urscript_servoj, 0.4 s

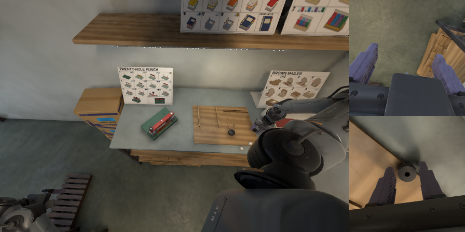R joints 78 123 -141 82 -29 14 -31, -80 -707 27, 0 0 -100, -100 9 0, 40. L joints 34 6 -4 74 22 -110 14, 604 303 151, 0 0 -100, 58 -82 0, 94. Torso joints 571. Base. Camera 200 -57 810, 30 -44 -85, -82 -57 0
servoj([1.3595, 2.1456, -2.4655, 1.4348, -0.5124, 0.2364, -0.5371]) # right
rq_move(146) # right
servoj([0.6016, 0.1101, -0.0643, 1.2950, 0.3767, -1.9155, 0.2479]) # left
rq_move(0) # left
set_torso([0.571])
set_base([0.000, 0.000, 0.0000])

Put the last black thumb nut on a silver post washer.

servoj([1.3657, 2.1503, -2.4731, 1.4389, -0.5024, 0.2264, -0.5379]) # right
rq_move(255) # right
